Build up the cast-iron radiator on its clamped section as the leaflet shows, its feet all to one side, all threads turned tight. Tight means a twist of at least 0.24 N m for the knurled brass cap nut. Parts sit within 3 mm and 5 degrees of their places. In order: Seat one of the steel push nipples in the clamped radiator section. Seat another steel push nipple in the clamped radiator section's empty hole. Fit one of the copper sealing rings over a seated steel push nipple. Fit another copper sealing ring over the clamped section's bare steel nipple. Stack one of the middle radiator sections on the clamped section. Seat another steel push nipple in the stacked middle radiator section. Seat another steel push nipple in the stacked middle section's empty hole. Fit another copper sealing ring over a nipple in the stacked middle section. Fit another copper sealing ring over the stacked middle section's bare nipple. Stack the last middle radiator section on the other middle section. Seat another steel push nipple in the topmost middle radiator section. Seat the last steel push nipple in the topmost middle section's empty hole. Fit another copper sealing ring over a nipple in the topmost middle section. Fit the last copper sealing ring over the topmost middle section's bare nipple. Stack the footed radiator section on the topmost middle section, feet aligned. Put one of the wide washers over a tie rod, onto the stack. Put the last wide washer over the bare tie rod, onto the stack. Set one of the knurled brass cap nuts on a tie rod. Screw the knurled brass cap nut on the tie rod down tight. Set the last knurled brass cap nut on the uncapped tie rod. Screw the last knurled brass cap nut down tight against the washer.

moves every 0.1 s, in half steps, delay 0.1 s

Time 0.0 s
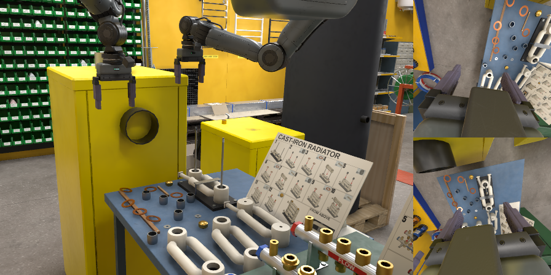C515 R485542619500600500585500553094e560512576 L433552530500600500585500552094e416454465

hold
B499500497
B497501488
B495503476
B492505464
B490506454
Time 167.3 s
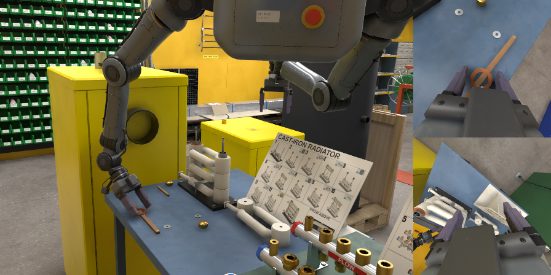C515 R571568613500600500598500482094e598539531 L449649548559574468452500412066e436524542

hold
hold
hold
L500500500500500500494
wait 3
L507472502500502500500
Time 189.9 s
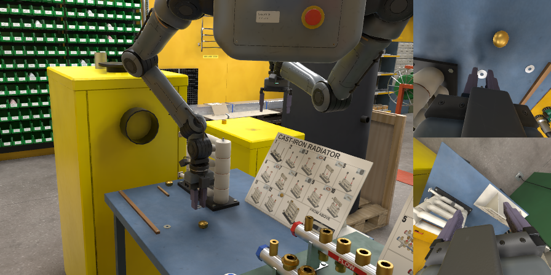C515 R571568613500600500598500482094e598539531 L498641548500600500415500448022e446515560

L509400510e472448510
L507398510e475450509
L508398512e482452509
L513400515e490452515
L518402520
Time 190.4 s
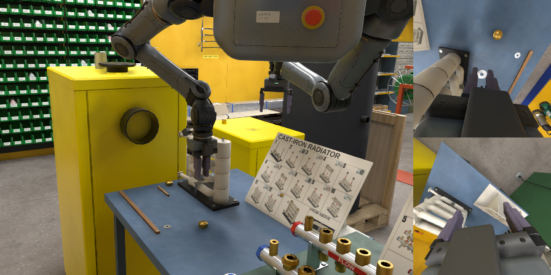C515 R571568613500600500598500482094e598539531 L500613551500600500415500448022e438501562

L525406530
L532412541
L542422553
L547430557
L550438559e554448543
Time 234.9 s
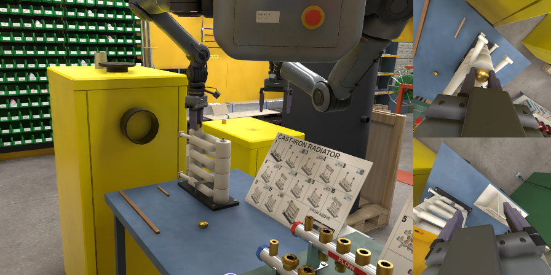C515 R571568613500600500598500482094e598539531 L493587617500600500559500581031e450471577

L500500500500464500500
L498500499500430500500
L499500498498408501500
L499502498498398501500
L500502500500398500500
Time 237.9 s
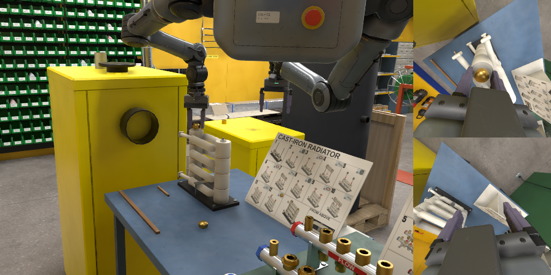C515 R571568613500600500598500482094e598539531 L493587617500600500600500497043e443494569

L500500500500442500460e500502500
L500500500500470500500
L501500502500490500467
hold
hold
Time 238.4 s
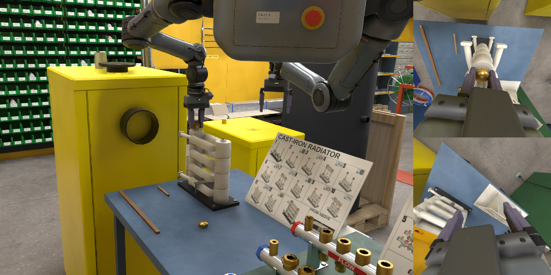C515 R571568613500600500598500482094e598539531 L493587616500600500591500542031e443496569

hold
hold
L501500502502524499500
L501500502502550499500
L501500502502574499500
L501500502502594499500
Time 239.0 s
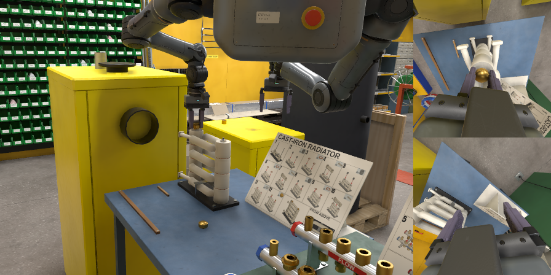C515 R571568613500600500598500482094e598539531 L493587616500600500598500517031e443495569

L501500502502602499500
L501500502502602499500e499482504
L501500502500602500500
L501500502500602500500
L501500502502602499500
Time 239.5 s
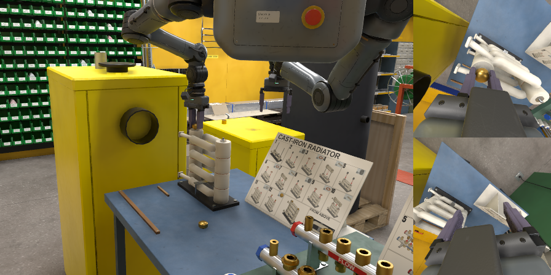C515 R571568613500600500598500482094e598539531 L493588616500600500570500428031e443491570

L501500502502602499500e502482506
L501500502500602500500
L501500502500602500500
L501500502502602499500
L501500502502602499500
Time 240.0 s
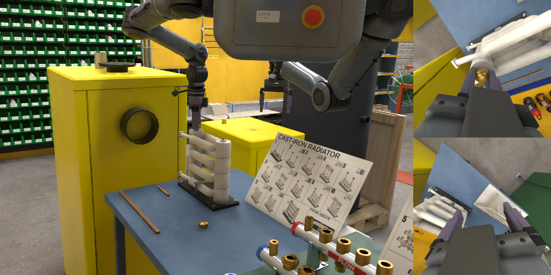C515 R571568613500600500598500482094e598539531 L493588616500600500479500402031e444487571

L501500502502602499500e504480507
L501500502502602499500
L501500502502604499500
L501500502502604499500
L501500502502602499500
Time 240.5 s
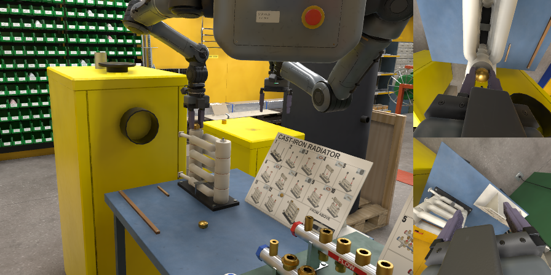C515 R571568613500600500598500482094e598539531 L493588616500600500407500463030e445483573

L502500501502602499500e506480507
L502500501502602499500
L502500501502602499500
L502500501502602499500
L502500501500602500500
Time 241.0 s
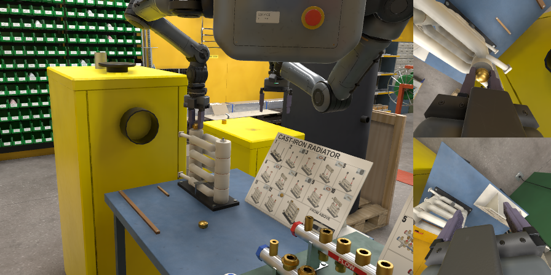C515 R571568613500600500598500482094e598539531 L493588616500600500418500557031e447478575

L502500501500602500500e513476509
L502500501500602500500
Re499500498 L502500501500602500500e502492501
L502500501500602500500
L502500501499604498500
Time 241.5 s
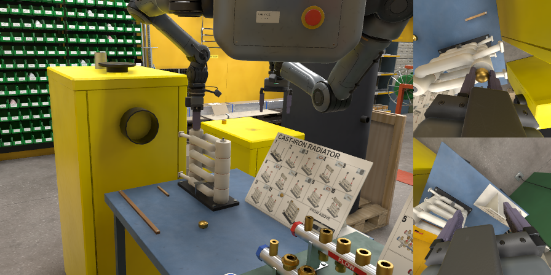C515 R571568613500600500598500482094e598539531 L493588616500600500501500600030e449474576

L502500501499600498512
L502500501500580500500
L502500501500554500500
L502500501500510500500
L500500500500464500500
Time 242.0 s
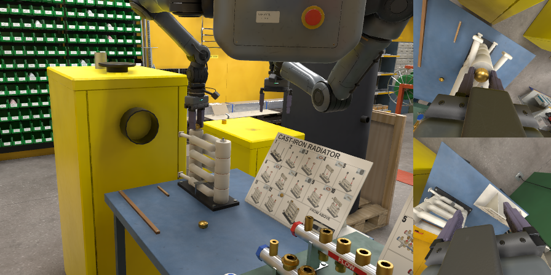C515 R571568613500600500598500482094e598539531 L493588617500600500566500575042e451470577

L498500499500428500500
L499500498500408500500
L500500500500400500500
L500500500500398500500
L498500501500398500500
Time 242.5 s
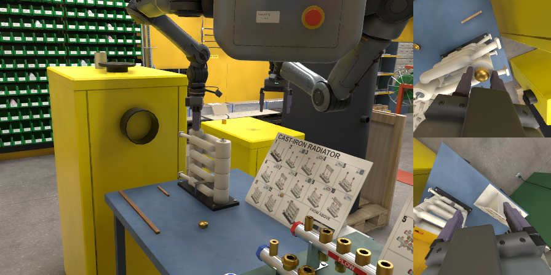C515 R571568613500600500598500482094e598539531 L493588617500600500495500600042e448475576

L500502500500398500500e495512495
L500500500500398500500
L500500500500398500500
L500500500500398500500
L500500500500398500500
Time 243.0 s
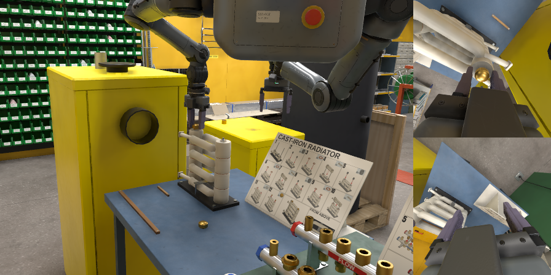C515 R571568613500600500598500482094e598539531 L493588617500600500414500551042e446479574

L500500500500398500500
L500500500499398498500
L500500500500398500500e497510497
L500500500500398500500
L501500502500398500500
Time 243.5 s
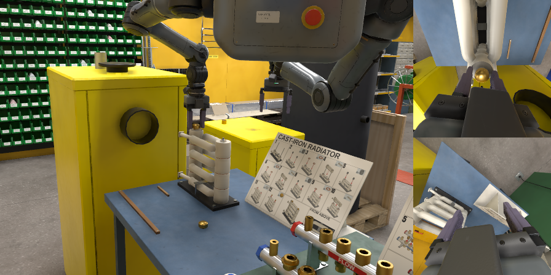C515 R571568613500600500598500482094e598539531 L493588617500600500410500457042e445484573

L498502499500398500500
L500500500500398500500
L500500500500398500500
L500500500500398500500
L500500500499398498500e496510495
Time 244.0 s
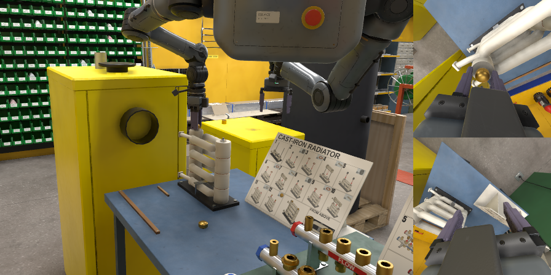C515 R571568613500600500598500482094e598539531 L493588617500600501486501401042e443489571

L500500500499398498500
L502500499500398500500
L501502498498398501500
L500500500498398501500
L501500502500398500500e500498500
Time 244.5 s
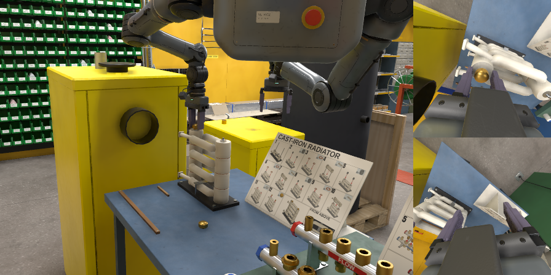C515 R571568613500600500598500482094e598539531 L493588616500600500574500433042e443493569

L500500500500398500500e498492501
L500500500500398500500
L500500500500400500460
L500500500499420498460e499506498
L498500501500444500460
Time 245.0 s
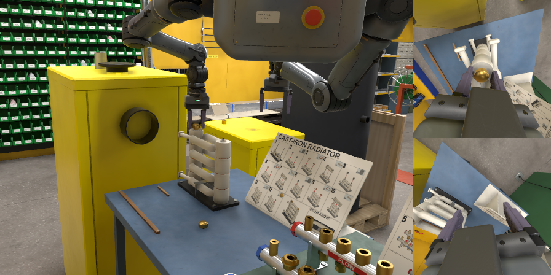C515 R571568613500600500598500482094e598539531 L493588617500600500598500522042e443495569

L498500501500470500500
L502500499500490500467
hold
hold
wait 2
L502500499499522498500
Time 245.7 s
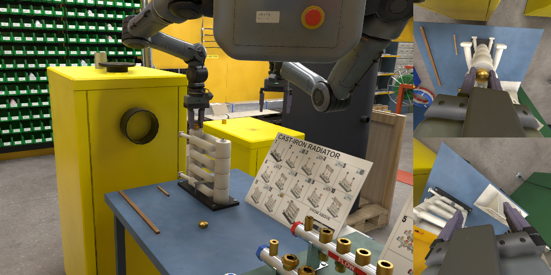C515 R571568613500600500598500482094e598539531 L493588617500600500591500541031e443495569

L502500499499546498500
L502500499500572500500
L502500499500592500500
L502500499500600500500e499482504
L502500499500602500500
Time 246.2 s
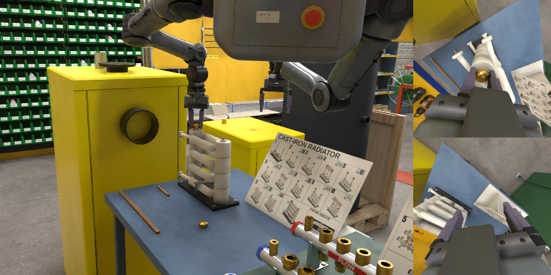C515 R571568613500600500598500482094e598539531 L493588617500600500598500480031e443494569

L500500500500602500500
L500500500499602498500
L500500500501602498500
L500500500502602499500e502478508
L500500500500602500500
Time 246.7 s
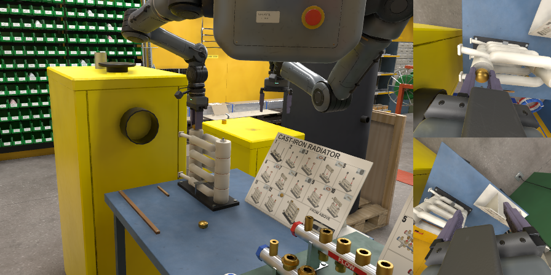C515 R571568613500600500598500482094e598539531 L493588617501600500538500408031e443490571

L500500500500604500500
L500500500502604499500
L501500502502602499500
L501500502502602499500
L501500502502602499500e507478509
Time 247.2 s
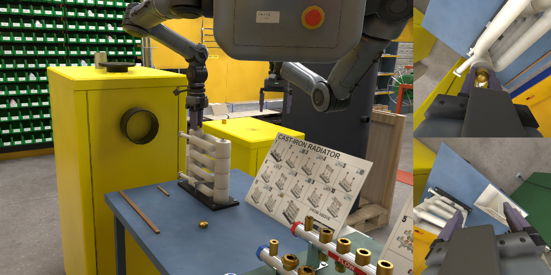C515 R571568613500600500598500482094e598539531 L493588616501600499444500417030e444485572

L501500502502602499500
L501500502502602499500
L501500504502602499500
L501500504502602499500
L501500504501602498500
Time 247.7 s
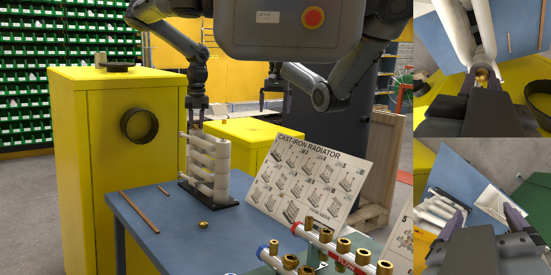C515 R571568613500600500598500482094e598539531 L493588616500600499400500501030e446481574

L503500503501602498500e505482505
L503500503503602497500
L503500503501602498500
L503500503501602498500e511478509
L503500503501602498500e505486505
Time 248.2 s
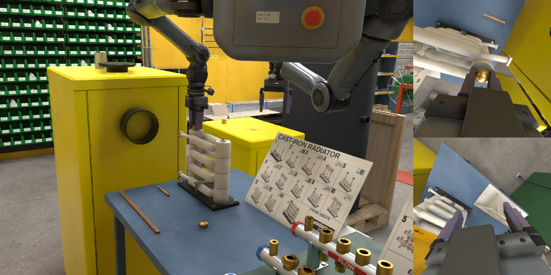C515 R571568613500600500598500482094e598539531 L492588616500600500445500584031e448476576

L502500501501602498500
L504500501501602498500e498502501
L504500501502602499500
L504500501502600499512
L504500501500582500500
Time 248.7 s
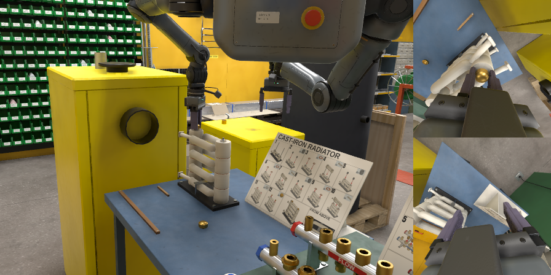C515 R571568613500600500598500482094e598539531 L492588617500600500539500592030e449473576

L504500501500554500500
L504500499501508498500
L502500499499466498500
L498502499498430501500
L500500500500408500500
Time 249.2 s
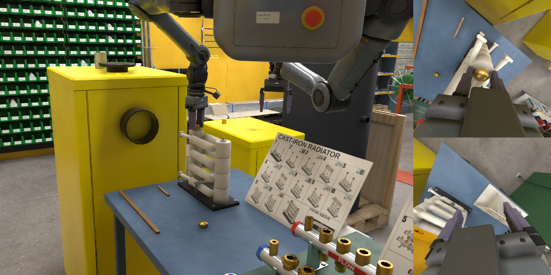C515 R571568613500600500598500482094e598539531 L493588617501600500550500586042e450472577

L500500500500400500500
L500500500500400500500
L500500500500400500500
L500500500498400501500
L498500501498398501500
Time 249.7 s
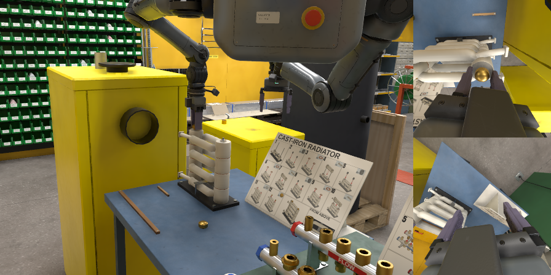C515 R571568613500600500598500482094e598539531 L493588616501600500459500591042e447478575

L498500501500398500500
L500502500500400500500
L502502499498400501500e502512499
L502500499498400501500
L501498502500400500500
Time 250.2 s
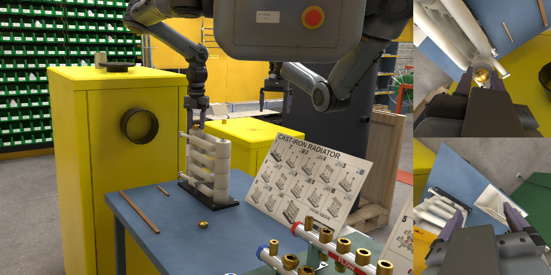C515 R571568613500600500598500482094e598539531 L493588617501600500401501517042e445483573

L498500499500400500500
L500500500500400500500
L500500500498400501500
L500500500498398501500
L500500500500398500500e499510498
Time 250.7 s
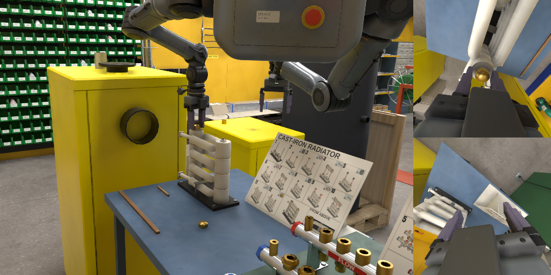C515 R571568613500600500598500482094e598539531 L493588617501600500430500428042e444488571

L500502500500400500500
L500500500498400501500
L500500500498398501500
L500500500500400500500
L499500498500400500500
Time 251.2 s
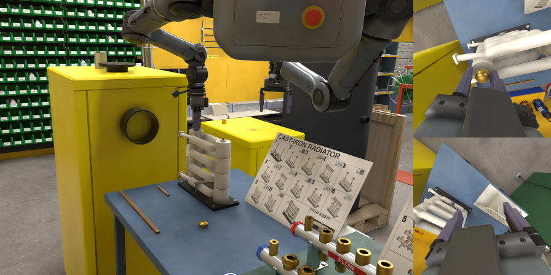C515 R571568613500600500598500482094e598539531 L493588617500600500520500402042e443492570

L500500500498398501500e499508496
L501500502498400501500e502500501
L500500500500400500500e501496502
L500500500500400500500
L500500500500400500500
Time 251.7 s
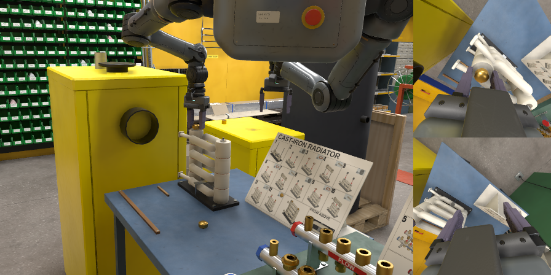C515 R571568613500600500598500482094e598539531 L493588617500600500592500461042e443493569

L500500500498402501460
L500500500500420500460
L500500500500444500460e497502497
L500500500500470500460
hold
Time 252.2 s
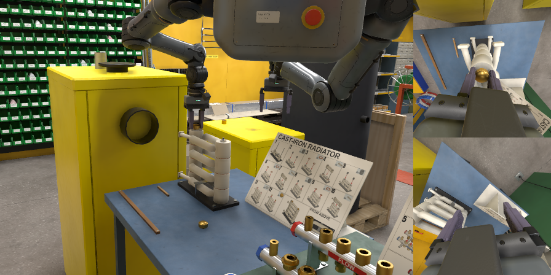C515 R571568613500600500598500482094e598539531 L493588617500600500595500532031e443496568

hold
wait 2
L502500499500522500500
L502500499500548500500
L502500499500576500500e500476508
L502500499500596500500
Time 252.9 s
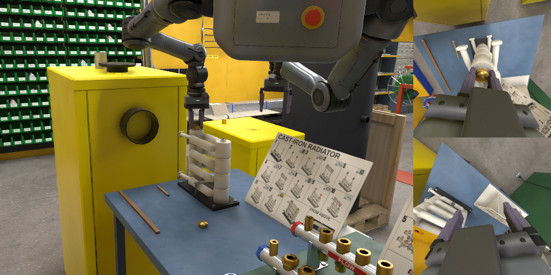C515 R571568613500600500598500482094e598539531 L493588617500600500599500517030e443496569

L502500499500604500500e502478508
L500500500500606500500
L500500500502608499500
L500500500502606499500e502478508
L500500500500606500500
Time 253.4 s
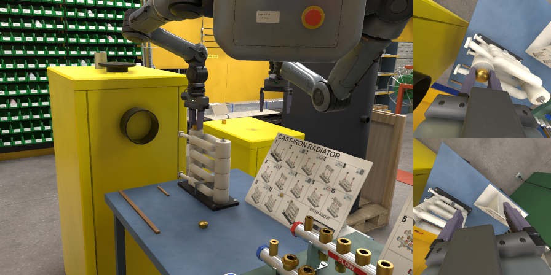C515 R571568613500600500598500482094e598539531 L493588617500600500569500427031e444490571

L500500500500604500500
L500500500500594500500
L501500502500584500500
L501500502502580499500
L501500502502574499500
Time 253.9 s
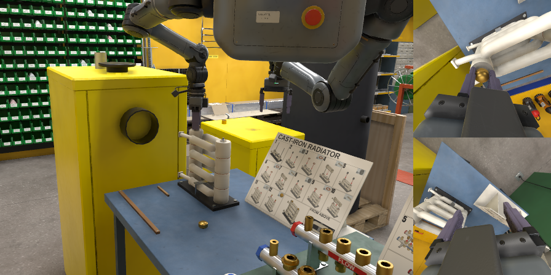C515 R571568613500600500598500482094e598539531 L493588616500600500483500401030e445486572

L501500502502556499500
L501500502502538499500
L501500502502528499500
L500500500500498500500
hold
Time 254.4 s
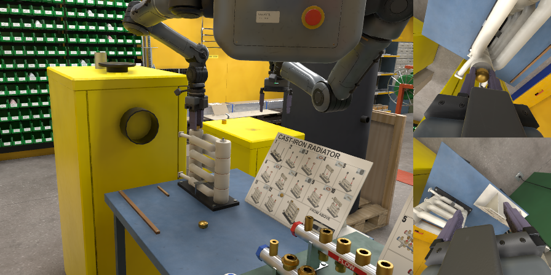C515 R571568613500600500598500482094e598539531 L493588616500600500439500420030e445484573

hold
hold
hold
L500500500500520500500
L498500501500544500500
L498500501502562499500
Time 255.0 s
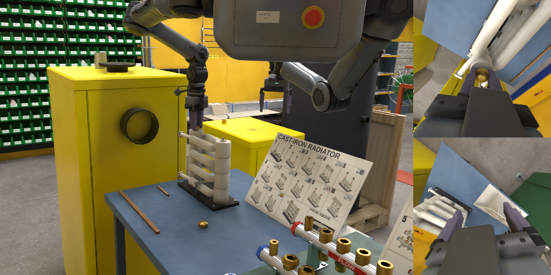C515 R571568613500600500598500482094e598539531 L493588616500600500439500421030e445484573

L498500501502568499500
L500500500500554500500
L501500502500536500500
L501500502500528500500
L500500500500496500500
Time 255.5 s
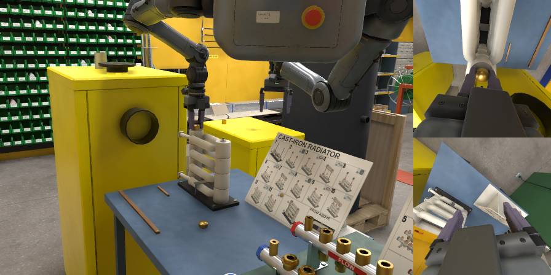C515 R571568613500600500598500482094e598539531 L493588616500600500409500459030e445482573

hold
hold
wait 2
L500500500500498500514
hold
hold
